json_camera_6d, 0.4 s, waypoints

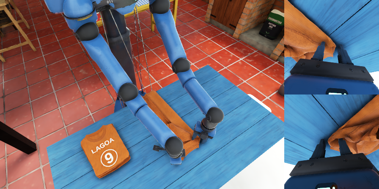R 177 330 844, 21 53 82, 3 -84 54, 43. L 313 247 896, -8 68 73, 92 33 -21, 43. Base. Camera 1676, -7 -61 -79
{"right": {"position": [0.177, 0.330, 0.844], "rotation": [-0.977, 0.089, 0.194, 0.030, -0.842, 0.538], "gripper": 0.043}, "left": {"position": [0.313, 0.247, 0.896], "rotation": [0.379, -0.655, 0.653, 0.922, 0.328, -0.206], "gripper": 0.043}, "base": [0.000, 0.000, 0.000]}

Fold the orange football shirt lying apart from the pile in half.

{"right": {"position": [0.178, 0.327, 0.850], "rotation": [-0.977, 0.093, 0.194, 0.024, -0.848, 0.530], "gripper": 0.027}, "left": {"position": [0.308, 0.247, 0.899], "rotation": [0.379, -0.655, 0.653, 0.922, 0.329, -0.205], "gripper": 0.027}, "base": [0.000, 0.000, 0.000]}
